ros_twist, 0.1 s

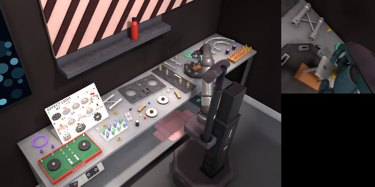R 541 -432 138, -2 -22 -98, 100 -8 0, 25, tips 16 20 106, 16 74 107, 7 45 62, -11 43 56, -22 42 51. Base. Camera -693 1316 1588, 57 -48 -67, -66 -76 -1

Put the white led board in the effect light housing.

twist: {linear: {x: 0.000, y: 0.002, z: -0.012}, angular: {x: 0.00, y: 0.00, z: 0.00}}
gripper: {position: 0.009}
thumb: {thumb_x: 0.000, thumb_y: 0.000, thumb_z: 0.000}
index: {index_x: 0.000, index_y: 0.000, index_z: 0.000}
middle: {middle_x: 0.000, middle_y: 0.000, middle_z: 0.000}
ring: {ring_x: 0.000, ring_y: 0.000, ring_z: 0.000}
little: {little_x: 0.000, little_y: 0.000, little_z: 0.000}
cmd_vel: {linear: {x: 0.000, y: 0.000}, angular: {z: 0.00}}
